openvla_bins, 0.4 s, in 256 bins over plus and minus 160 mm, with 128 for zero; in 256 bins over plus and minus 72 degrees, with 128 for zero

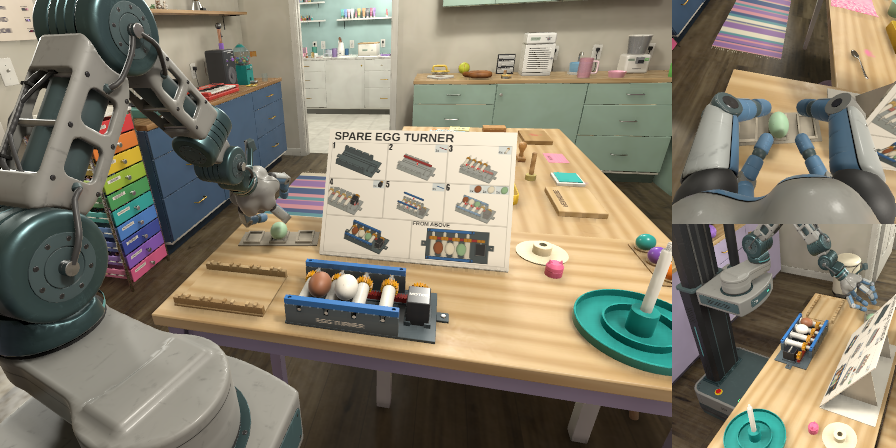R -152 -45 968, 21 24 95, 72 62 -31, 54, tips 0 -36 157, 36 0 158, 0 37 158, -36 0 158. Base. Camera 493, -4 -89 -44

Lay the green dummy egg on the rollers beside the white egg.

129 128 135 108 127 133 91 128 126 128 130 128 129 128 130 128 126 128 128 128 128 128
